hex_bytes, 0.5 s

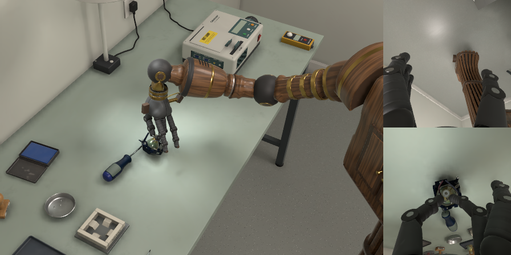R -80 1147 1120, -6 98 -20, 64 -11 -76, 9, tips 0 -15 144, 23 83 143, 0 11 147, -23 83 142. L 316 887 293, 0 100 0, -28 0 96, 126, tips 0 76 145, 23 -74 147, 0 -74 147, -23 -74 147. Camera 1214, 2 70 71, 100 -3 0

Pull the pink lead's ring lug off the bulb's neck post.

7F08067E47FF8007FDFFF80080080080085B7C380081180D80085B7C37F37F98008008007FD000800800800800800800800800800800800800
